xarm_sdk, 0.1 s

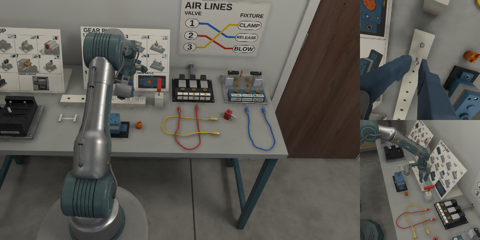R 663 148 922, 0 0 -100, -95 -30 0, 19. Camera -329 -312 1928, 66 14 -73, 27 -96 6
arm.set_servo_cartesian([662.6, 147.8, 921.5, 179.7, -0.1, -72.7])
arm.set_gripper_position(182)

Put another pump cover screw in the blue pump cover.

arm.set_servo_cartesian([663.7, 148.6, 906.0, 179.8, -0.1, -72.7])
